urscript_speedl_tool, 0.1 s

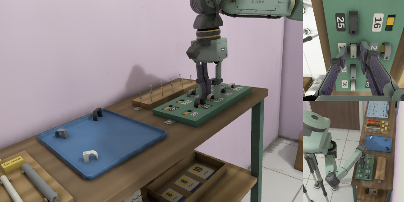R 143 228 666, 0 100 0, -69 0 72, 28. Base. Camera 268, -4 33 94, 99 13 0

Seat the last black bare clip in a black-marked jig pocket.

speedl(in_tool([0.006, 0.008, -0.060, 0.00, 0.00, 0.00]), a=5)
rq_move(196)
set_base([0.000, 0.000, 0.00])
